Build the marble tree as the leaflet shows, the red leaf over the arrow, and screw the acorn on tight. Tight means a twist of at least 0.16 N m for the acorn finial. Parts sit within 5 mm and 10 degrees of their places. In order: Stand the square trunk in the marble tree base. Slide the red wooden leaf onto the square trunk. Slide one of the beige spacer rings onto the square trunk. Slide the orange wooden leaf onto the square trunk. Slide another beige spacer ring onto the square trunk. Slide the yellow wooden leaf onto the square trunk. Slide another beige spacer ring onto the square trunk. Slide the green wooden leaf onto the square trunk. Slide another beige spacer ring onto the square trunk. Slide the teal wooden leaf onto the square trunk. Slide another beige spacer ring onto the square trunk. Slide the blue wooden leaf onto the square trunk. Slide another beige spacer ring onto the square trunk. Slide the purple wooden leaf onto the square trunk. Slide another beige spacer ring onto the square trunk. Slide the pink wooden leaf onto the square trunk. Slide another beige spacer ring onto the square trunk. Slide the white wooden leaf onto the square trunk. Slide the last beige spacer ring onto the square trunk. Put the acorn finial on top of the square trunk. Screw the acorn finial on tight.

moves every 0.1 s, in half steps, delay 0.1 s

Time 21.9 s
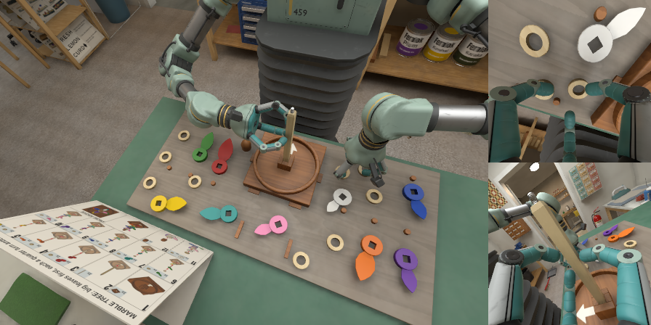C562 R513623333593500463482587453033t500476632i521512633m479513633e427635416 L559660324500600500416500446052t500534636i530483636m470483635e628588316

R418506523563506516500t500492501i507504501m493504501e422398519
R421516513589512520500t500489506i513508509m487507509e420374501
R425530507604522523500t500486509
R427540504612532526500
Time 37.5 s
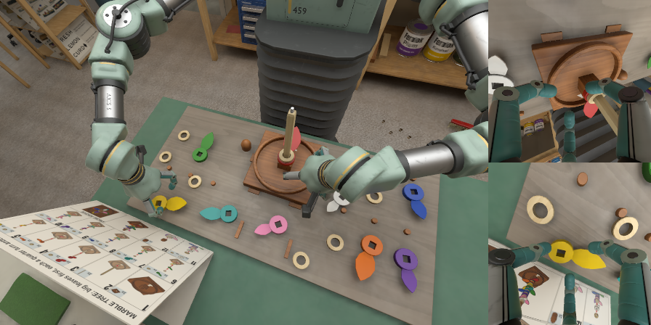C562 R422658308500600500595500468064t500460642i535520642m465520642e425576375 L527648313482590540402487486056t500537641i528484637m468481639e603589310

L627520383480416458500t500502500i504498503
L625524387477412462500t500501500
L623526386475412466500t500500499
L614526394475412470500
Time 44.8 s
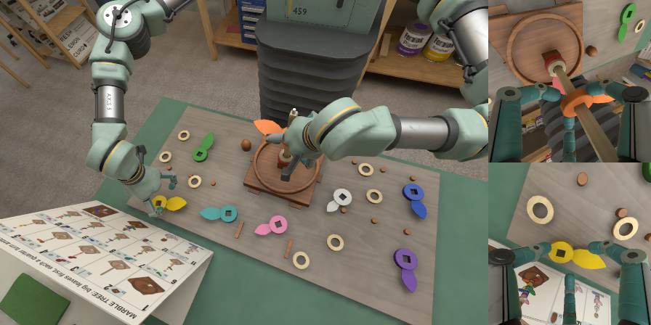C562 R422658308500600500595500468064t500460642i535520642m465520642e425576375 L515630330480586547403478499045t500535635i520488630m472482634e597586308

L502588502
L502562502t500495498m504506498
L502532500t500498499m502502499
L502514500t500501501i501500500m500499501
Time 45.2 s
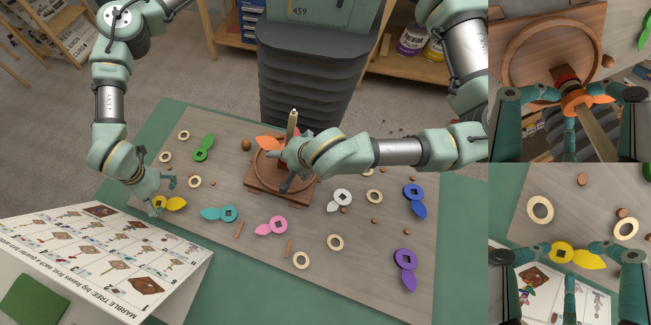C562 R422658308500600500595500468064t500460642i535520642m465520642e425576375 L515647330480586547403478499045t500535635i520488630m471483634e597595310

L502500502t500501502i502499500m498499503
L504490500t500503504i503498500m498498504
L509474489t500504505i504497501m497498506
L517462469t500505505i510494509m496498506
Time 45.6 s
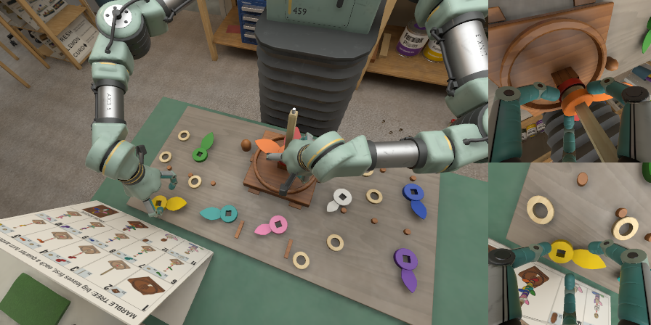C562 R422658308500600500595500468064t500460642i535520642m465520642e425576375 L515649329480586547403478499050t500537637i522488630m469481637e597596310

L532470433492500497500t500501502i509495510m499500502
L547488400484502495500t500496497i504498503m503503495
L562510371473504492500t500493494
L571526358465504489500i499500497
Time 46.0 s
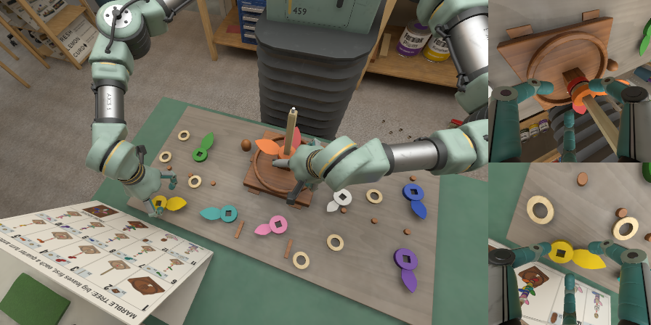C562 R422658308500600500595500468064t500460642i535520642m465520642e425576375 L520645319481588544402479500059t500540641i531482638m467480640e600590309

L573538352459504486500
L573544354459506484500m500501500
L571544360457506482500
L566542369459506482500
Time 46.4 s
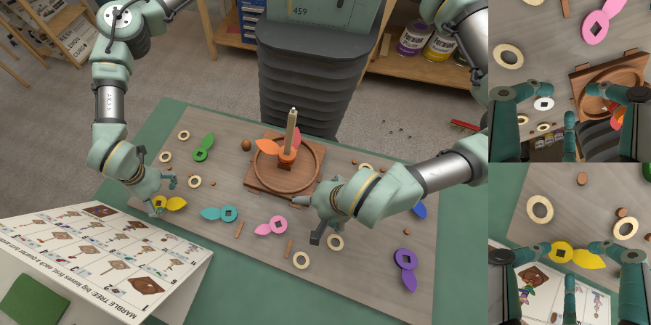C562 R422658307500600500595500468064t500460642i535520642m465520642e425576375 L532651293489596525401487506053t500534636i530483635m470482636e603584309

L551536398463504485500
L534528433471504489500
L517516467
L507506489490502497500
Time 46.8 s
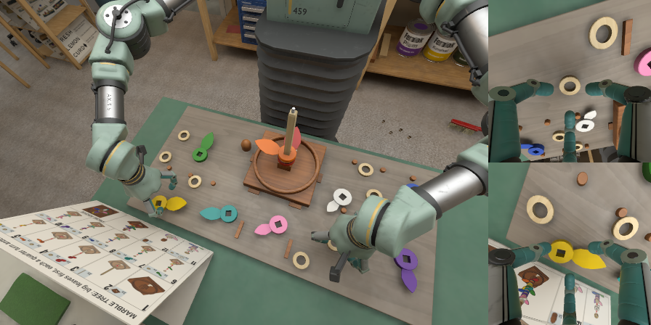C562 R422658307500600500595500468064t500460642i535520642m465520642e425576375 L542658273498600504401498511053t500534636i530483635m470483636e602583309

hold
hold
hold
hold
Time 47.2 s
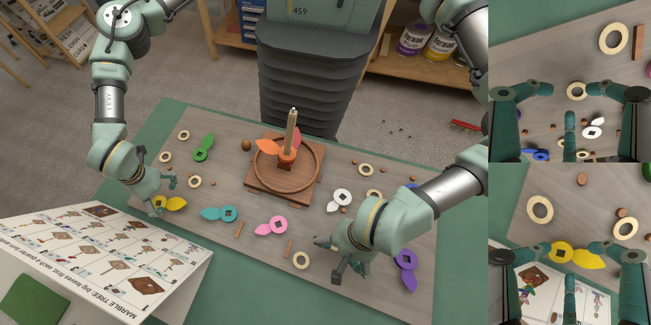C562 R422658308500600500595500468064t500460642i535520642m465520642e425576375 L543659271500600500401500512053t500534636i530483635m470483636e602584309

hold
L500498504
hold
hold
L500496504
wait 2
L500508502
L502522502500500498500
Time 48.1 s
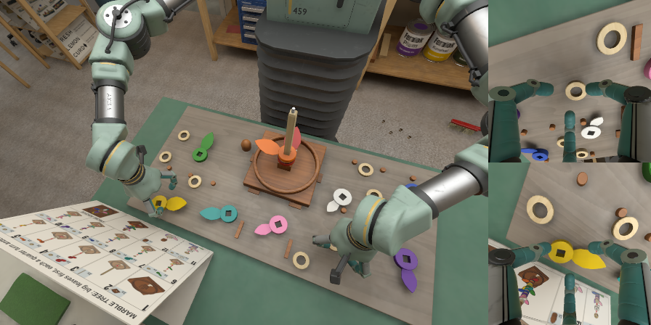C562 R422658308500600500595500468064t500460642i535520642m465520642e425576375 L543659272499600500401500512053t500534636i530483635m470483636e602584309

L502538502
L502544502
L500536502
L502524504t500497498i496502497m504502497
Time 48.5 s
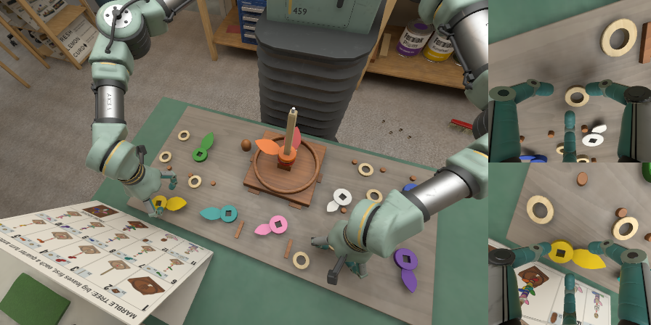C562 R422658308500600500595500468064t500460642i535520642m465520642e425576375 L543665271500600500401500512053t500534636i530483635m470483636e600587309

Lt500495497i496503497
L502504504i496503498m504502497
L502502502t500499500i497502500m499499500
Lt500501502i498501499m501501500
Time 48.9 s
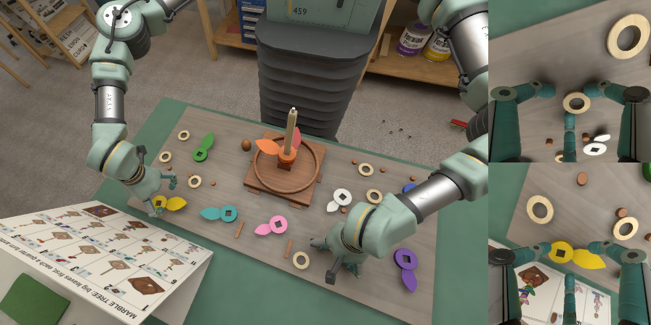C562 R422658308500600500595500468064t500460642i535520642m465520642e425576375 L543668272500600500401500512046t500531633i526485633m473484633e600589309

Lt500498501i494503497m505504498
L502496502t500495499i491505495m510506496
L502486502t500493496i491505495m510506494
L502470504t500492495i492505497m509505496
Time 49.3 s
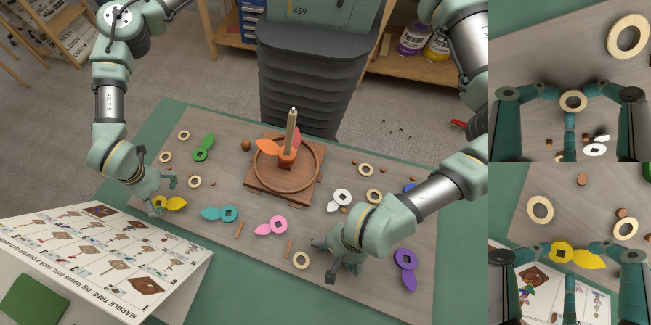C562 R422658308500600500595500468064t500460642i535520642m465520642e425576375 L543668272500600500401500512038t500530634i521488630m476486632e599589309

L497440512t500494497i496502500m505503499
L492416523t500496498
L482394545t500497499m504504498
L472382566t500498499i498502499m503504498
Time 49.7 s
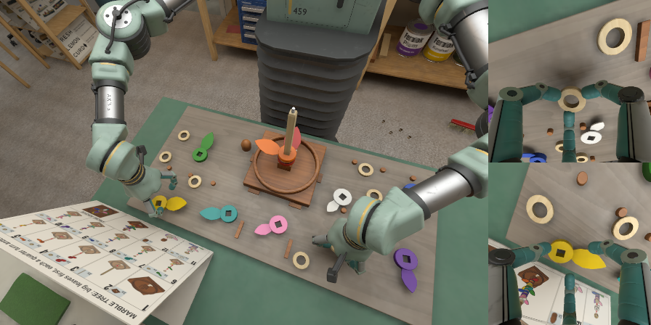C562 R422658307500600500595500468064t500460642i535520642m465520642e425576375 L542661273500600500401500512035t500528632i519489631m477486632e601584309

L462374585t500499500i499501500m502503499
L457372595
L455372598502500500500m501502500e484436501
L455374598t500499500i500500499e476436502
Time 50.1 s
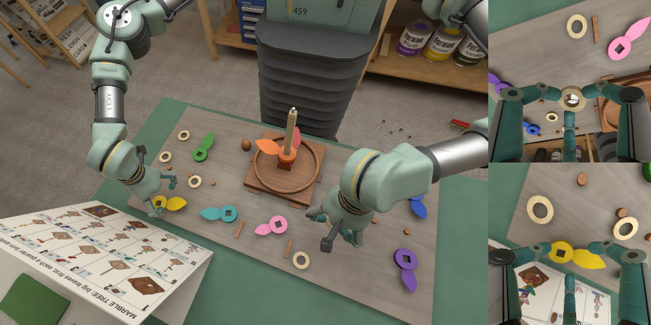C562 R422658308500600500595500468064t500460642i535520642m465520642e425576375 L536640286500600499401500512035t500529633i519489631m477486632e603572308

L457374599i501500500m500502500e466436503
L457372599i501499500
L457372599i501499501m501501499
L457376599t500499499
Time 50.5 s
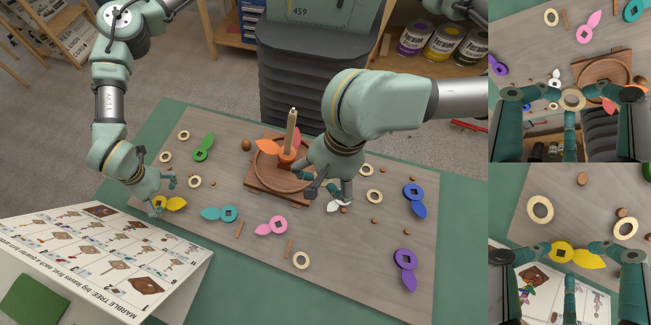C562 R422658307500600500595500468064t500460642i535520642m465520642e425576375 L528618302500600500401500512036t500529633i520489631m476487633e599560309

L457378599
L457388597
L462412589i501500500
L469442576m500501500
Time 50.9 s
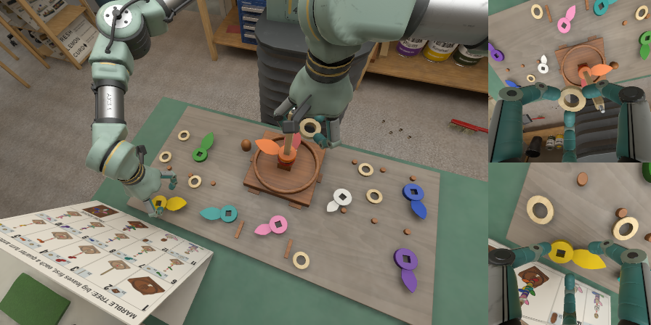C562 R422658308500600500595500468064t500460642i535520642m465520642e425576375 L520597319500600500401500512037t500529633i520488632m477486633e590546312

L481470551
L492486527
Lm501501499
L502498504
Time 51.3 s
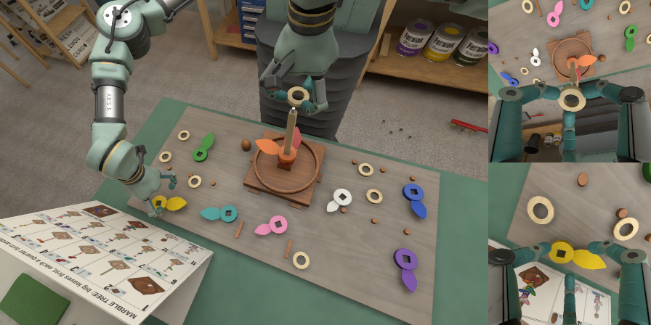C562 R421658308500600500595500468064t500460642i535520642m465520642e426576375 L516589329500600500401500512038t500529633i521488632m476486633e583541314

L502498502
Li499500500
Lt500498500m502502499
Li498501500
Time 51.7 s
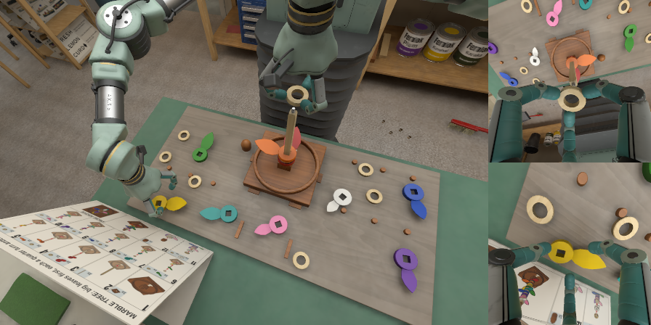C562 R422658308500600500595500468064t500460642i535520642m465520642e426576375 L515589330500600500401500512037t500529633i521488632m476486633e583541314

Lm503503499
L504498500m502502499
hold
L506498501
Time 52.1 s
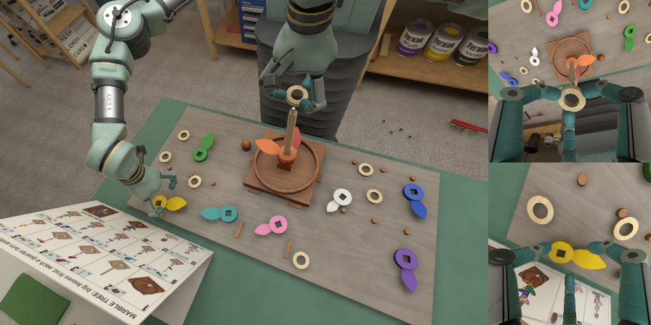C562 R422658308500600500595500468064t500460642i535520642m465520642e425576375 L515589330500600500401500512036t500529633i519489632m477486632e583541314

Lt500499499i501500500m501501499
L504498502m501501500
Li501499500
hold
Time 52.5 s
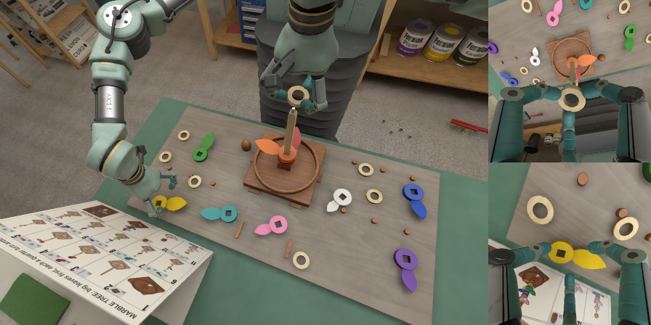C562 R422658308500600500595500468064t500460642i535520642m465520642e425576375 L516589329500600500401500512036t500529633i520489632m477486632e583541314

R502502502 L502498502501500494500
R502514502 L502496502501500486500
R502528502 L504500502504500474500
R502540502 L504506502507500463500m501501499
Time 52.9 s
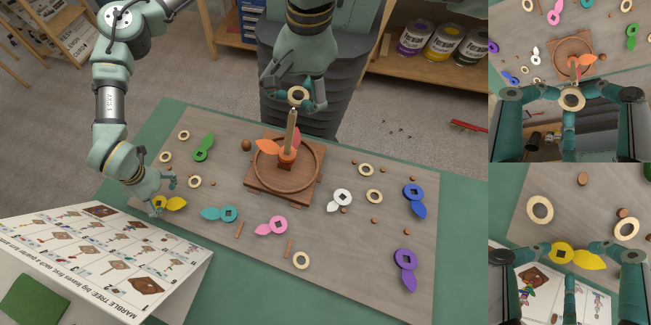C562 R422659308500600500595500468064t500460642i535520642m465520642e426577375 L516589329503600501401503512037t500529633i520488632m477486633e582540314

R502540504 L504522502507500463500
R502530502 L502544502504500472500
R502514502 L504560502501500486500
R506506503 L506564503
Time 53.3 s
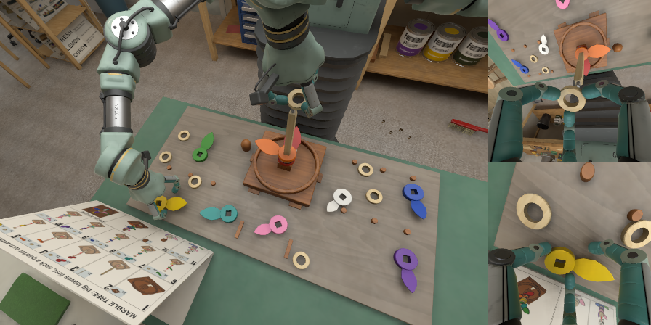C562 R421666308500600500595500468064t500460642i535520642m465520642e427582374 L516593330523597505403523512037t500529633i520488632m477486633e573537317

R506504503t500504496i495498494m505497494 L506558501502500502500
R506506503t500505494 L504550500507500509500e514560477
Ri495498494m504497494 L502548500520498522500
R502500502t500501500i496498495m499500501 L502550500535494537500t500498500i503499500m500501500
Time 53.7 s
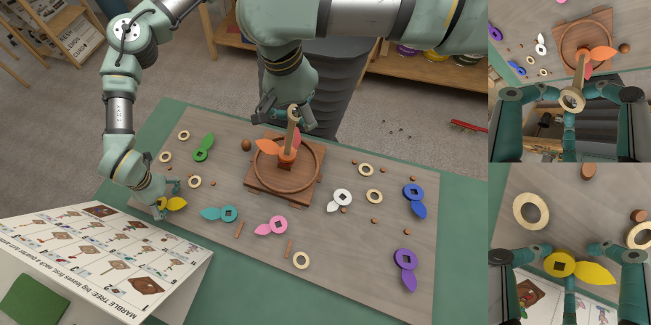C562 R422667308500600500595500468057t500463638i531518638m469518638e428583374 L517604330524597506404523513036t500528632i520488632m477486632e572545314

Rt500499504i499499500m502498500 L504554500546492548500
Rt500503503i495497499m508495498 L506548501544492546500
Rt500507500i492495498m513492494
Rt500510498i490494497m512492495 L502510500513498513500
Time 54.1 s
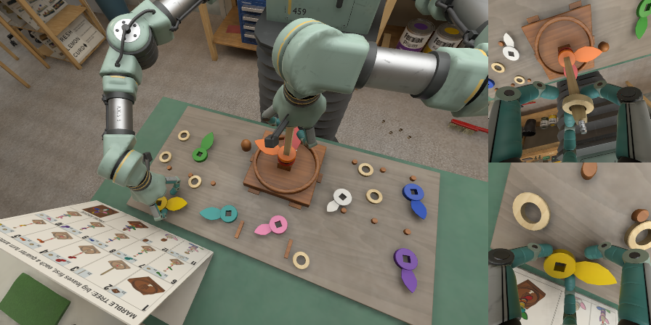C562 R421667307500600500595500467054t500463639i528516635m470518637e427583374 L516613330500596529401497512036t500526632i523487632m477487632e586565308

Rt500512496i491495493m510492492
Rt500513492i494497495m509490493
Ri498499497
Rt500511493i502502502m508487494
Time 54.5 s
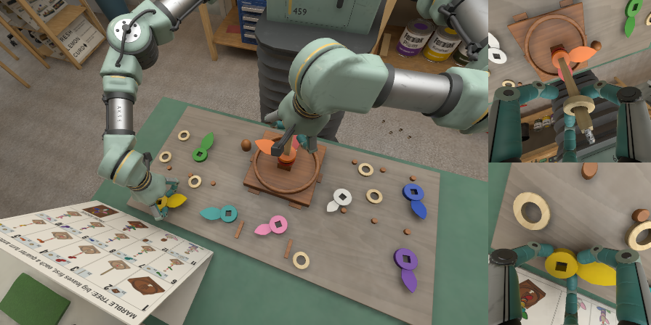C562 R421667307500600500595500468042t500465638i518510629m475520634e428583374 L516614330494594534401490510037t500526632i523487632m477487632e589569308

Rt500509495i500501500m506487494 L504498502
Rt500508497i501501501m504487496
Rt500507498i501501500m502489497
Rt500506498i503502501m502490497
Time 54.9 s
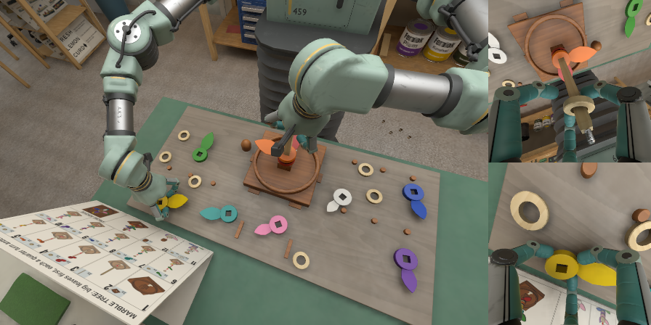C562 R422668307500600500595500468043t500465635i518510629m474519634e428583374 L516614330494594534401490510037t500526632i523487632m477487632e589569308

Rt500506498i504502501m503492497
R502496504
R502486504500498500500
R504472504500496500500t500507497i499500500m506491497
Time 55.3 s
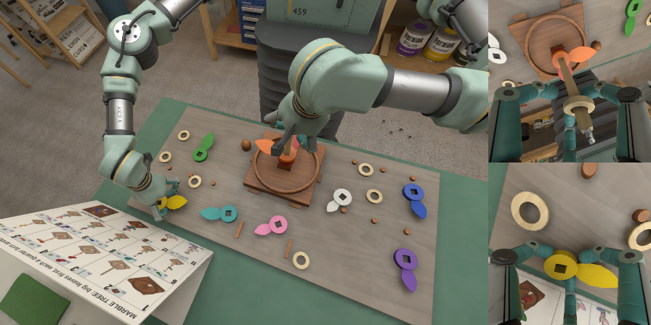C562 R421667307500600500595500468047t500465636i521512630m472518634e427583374 L516614330494594534401490510037t500526632i523487632m477487632e589569308

R510452505500480500500t500508497i498499499
R519438508500458500500m507490496
R537428511500428500500
R559424515500404500500
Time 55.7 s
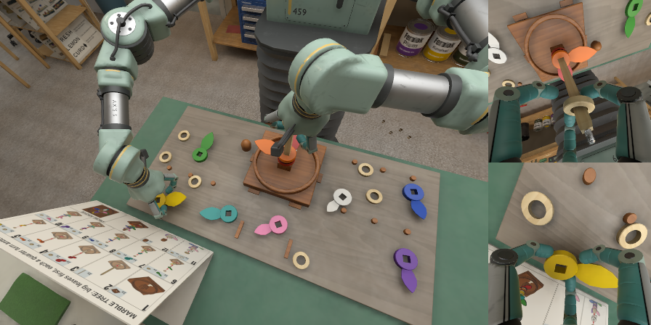C562 R422661308500600500598500478046t500465636i520512630m472518634e426579375 L516614330494594534401490510037t500526632i523487632m477487632e589569308

R579422519500388500500m506491497
R588422522500382500500
R592422522500380500500i500500501
R594422522500380500500
